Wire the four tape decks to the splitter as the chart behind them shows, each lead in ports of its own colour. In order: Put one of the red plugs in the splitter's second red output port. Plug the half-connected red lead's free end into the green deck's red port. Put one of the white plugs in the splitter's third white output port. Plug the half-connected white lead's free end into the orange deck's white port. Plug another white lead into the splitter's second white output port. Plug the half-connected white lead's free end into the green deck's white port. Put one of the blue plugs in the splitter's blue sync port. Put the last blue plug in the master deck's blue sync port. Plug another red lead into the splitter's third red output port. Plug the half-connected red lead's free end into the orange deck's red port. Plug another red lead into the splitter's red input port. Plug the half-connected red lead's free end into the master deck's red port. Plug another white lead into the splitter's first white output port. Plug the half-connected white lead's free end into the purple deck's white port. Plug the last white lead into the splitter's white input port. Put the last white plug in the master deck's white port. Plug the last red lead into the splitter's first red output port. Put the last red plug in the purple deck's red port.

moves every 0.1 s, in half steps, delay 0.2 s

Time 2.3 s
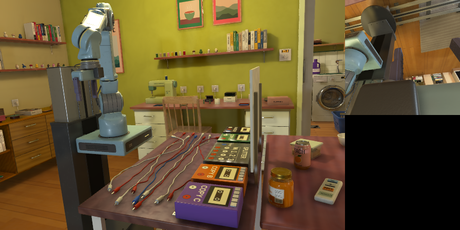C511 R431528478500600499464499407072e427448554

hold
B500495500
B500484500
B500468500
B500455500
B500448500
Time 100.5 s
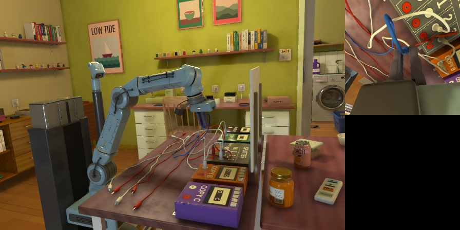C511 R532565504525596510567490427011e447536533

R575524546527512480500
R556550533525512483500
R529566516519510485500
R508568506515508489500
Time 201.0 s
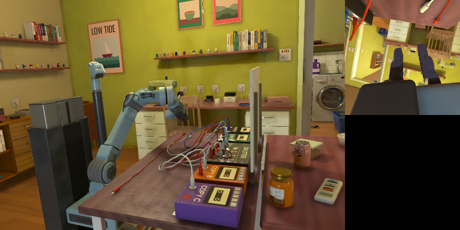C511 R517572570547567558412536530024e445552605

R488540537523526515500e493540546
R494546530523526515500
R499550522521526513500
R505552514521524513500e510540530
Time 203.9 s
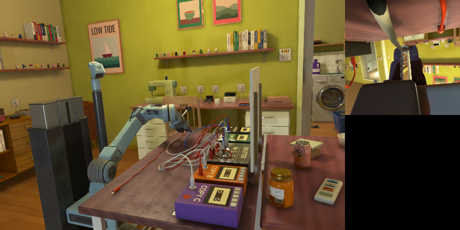C511 R522593589551564558421509561011e449576626

R525470509472478496500
R527472511470478496500
R529476508470478496500
R531478510472476496500
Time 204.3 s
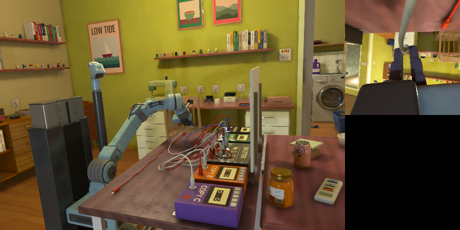C511 R525586590545573552413521545011e449571622

R533480512472476496500
R535482510472478496500
R534486508472478496500e525504487
R536488502472478496500
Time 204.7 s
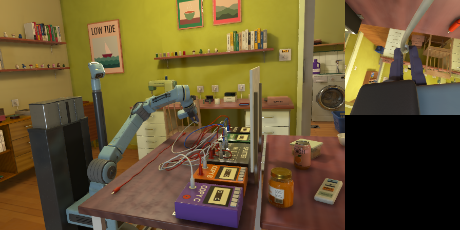C511 R533581593538583541408533520011e452568618

R538490504472476496500
R538492502472476496500
R538492500472478496500
R536494498472478496500
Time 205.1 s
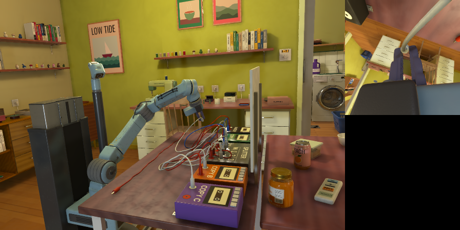C511 R540579594535589530407537500011e458569614

R538496498472476496500
R538496498470476494500
R538496496470478494500
R538498496472478496500
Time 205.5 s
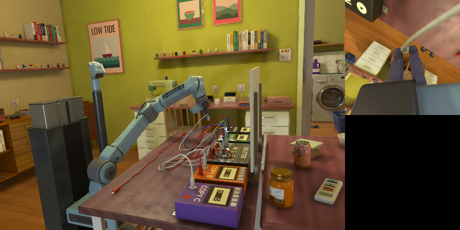C511 R549577593534593514411537472011e463569610

R540500494472478496500
R538498496472478496500
R536498496472476496500e529516482
R538500492472476496500
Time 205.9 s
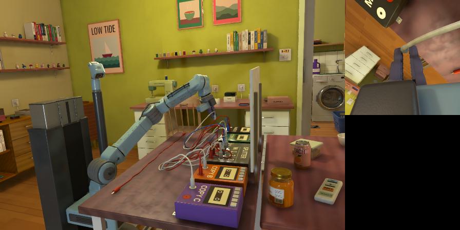C511 R556577592536593501418532453011e470571606

R538500494472478496500
R538500494472478496500
R538500494472476496500
R538500492472476496500
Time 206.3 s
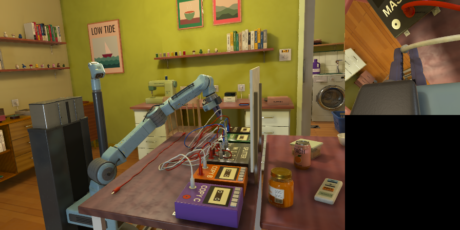C511 R565576591540590486430520432011e476574601

R536504494472478496500
R534514494474480495500
R530522496480484495500
R518526497488490497500
